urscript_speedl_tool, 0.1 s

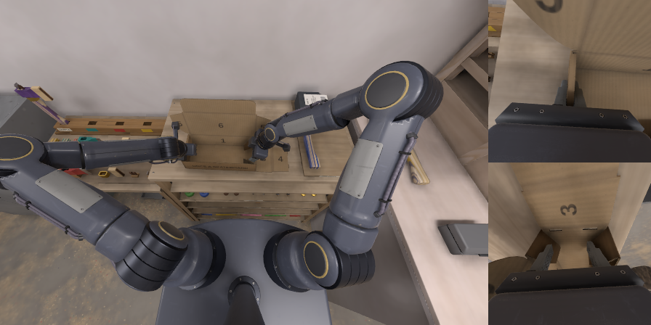R 30 652 428, -36 91 20, -12 17 -98, 67. L -247 672 459, 2 83 55, 100 1 -5, 9. Base. Head 1 60. Camera 693, 0 86 50, 100 0 0

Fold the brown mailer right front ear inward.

speedl(in_tool([-0.060, 0.002, 0.012, -0.03, 0.33, -0.05]), a=5) # right
rq_move(66) # right
speedl(in_tool([-0.002, -0.007, 0.001, 0.00, 0.00, 0.00]), a=5) # left
rq_move(255) # left
set_base([0.000, 0.000, 0.00])
set_head([0.00, 0.00])
